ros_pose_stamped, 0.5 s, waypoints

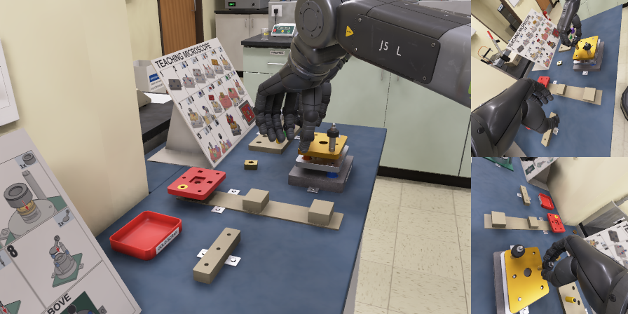R 460 -1 129, 0 0 -100, 68 73 -1, 18, tips 15 30 124, 24 62 125, 6 64 126, -10 41 58, -22 41 52. L 419 300 203, 0 0 -100, -71 71 0, 36, tips 15 -21 124, 21 -72 125, 4 -72 125, -12 -73 122, -27 -75 109. Base. Camera 265 906 439, 36 -85 -40, -92 -38 -2
right_pose: {position: {x: 0.4596, y: -0.0009, z: 0.1294}, orientation: {x: -0.364, y: -0.931, z: 0.003, w: 0.001}}
right_gripper: {position: 0.0183}
right_thumb: {thumb_x: 0.0148, thumb_y: 0.0297, thumb_z: 0.1244}
right_index: {index_x: 0.0239, index_y: 0.0620, index_z: 0.1253}
right_middle: {middle_x: 0.0061, middle_y: 0.0638, middle_z: 0.1256}
right_ring: {ring_x: -0.0099, ring_y: 0.0411, ring_z: 0.0575}
right_little: {little_x: -0.0216, little_y: 0.0409, little_z: 0.0522}
left_pose: {position: {x: 0.4191, y: 0.2997, z: 0.2026}, orientation: {x: 0.382, y: -0.924, z: 0.001, w: 0.000}}
left_gripper: {position: 0.0360}
left_thumb: {thumb_x: 0.0153, thumb_y: -0.0211, thumb_z: 0.1243}
left_index: {index_x: 0.0210, index_y: -0.0720, index_z: 0.1252}
left_middle: {middle_x: 0.0039, middle_y: -0.0723, middle_z: 0.1251}
left_ring: {ring_x: -0.0123, ring_y: -0.0726, ring_z: 0.1215}
left_little: {little_x: -0.0273, little_y: -0.0748, little_z: 0.1094}
base: {forward: 0.0000, left: 0.0000, turn_left: 0.000}

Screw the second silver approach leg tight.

right_pose: {position: {x: 0.4619, y: 0.0001, z: 0.1293}, orientation: {x: -0.762, y: -0.647, z: 0.000, w: 0.002}}
right_gripper: {position: 0.0034}
right_thumb: {thumb_x: 0.0159, thumb_y: 0.0437, thumb_z: 0.1204}
right_index: {index_x: 0.0227, index_y: 0.0562, index_z: 0.1235}
right_middle: {middle_x: 0.0058, middle_y: 0.0559, middle_z: 0.1226}
right_ring: {ring_x: -0.0099, ring_y: 0.0419, ring_z: 0.0565}
right_little: {little_x: -0.0214, little_y: 0.0414, little_z: 0.0511}
left_pose: {position: {x: 0.4191, y: 0.2994, z: 0.2021}, orientation: {x: 0.382, y: -0.924, z: 0.001, w: 0.000}}
left_gripper: {position: 0.0358}
left_thumb: {thumb_x: 0.0153, thumb_y: -0.0213, thumb_z: 0.1243}
left_index: {index_x: 0.0209, index_y: -0.0716, index_z: 0.1253}
left_middle: {middle_x: 0.0040, middle_y: -0.0716, middle_z: 0.1251}
left_ring: {ring_x: -0.0123, ring_y: -0.0727, ring_z: 0.1216}
left_little: {little_x: -0.0272, little_y: -0.0747, little_z: 0.1093}
base: {forward: 0.0001, left: -0.0001, turn_left: 0.000}
